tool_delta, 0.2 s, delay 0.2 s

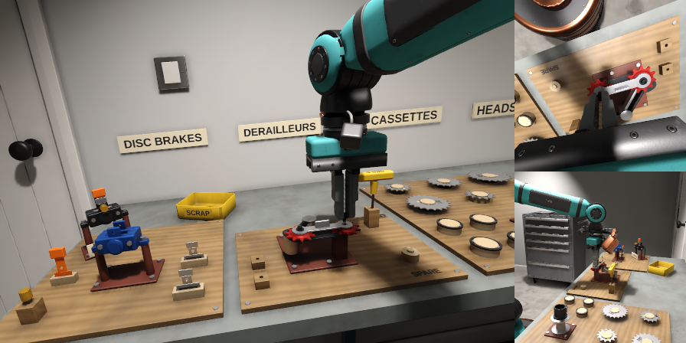R 127 187 414, 0 100 0, -100 0 -3, 7. Camera 1108, -2 26 96, 100 8 0

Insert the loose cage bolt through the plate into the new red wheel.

R500500507500500500493
